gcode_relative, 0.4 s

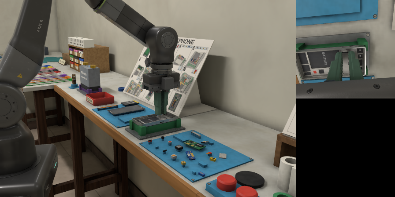R 506 82 51, -1 0 -100, 92 39 -1, 10. Camera 340 -779 333, 14 95 -27, 99 -14 0

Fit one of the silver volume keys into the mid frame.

G91 G1 X0.0 Y0.3 Z-5.7 A0.0 B0.0 C0.0 S7.7
